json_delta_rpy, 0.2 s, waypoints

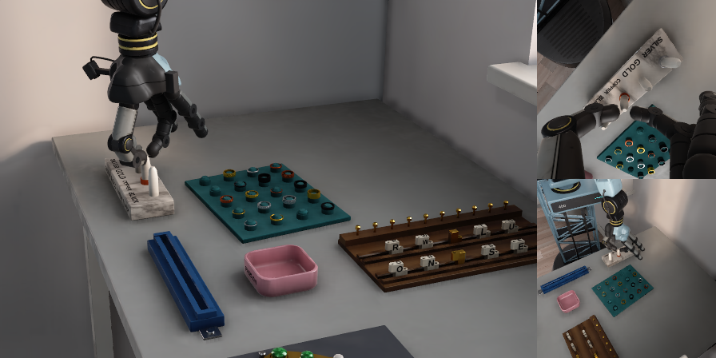R 468 135 850, 3 3 -100, 63 78 4, 15, tips 0 -22 158, 30 118 162, 0 15 160, -30 118 162. Base. Camera 376 -1213 1390, 19 90 -40, 98 -21 0

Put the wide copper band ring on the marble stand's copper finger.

{"arm": {"position": {"x": 7.0, "y": -0.7, "z": 41.5}, "rotation": {"roll": 0.0, "pitch": 0.2, "yaw": -0.1}, "grip": 0.15, "thumb": {"thumb_x": 0.0, "thumb_y": -4.5, "thumb_z": 0.0}, "index": {"index_x": 0.0, "index_y": 2.5, "index_z": -2.0}, "middle": {"middle_x": 0.0, "middle_y": 6.5, "middle_z": 0.0}, "ring": {"ring_x": 0.0, "ring_y": 2.5, "ring_z": -2.0}}}
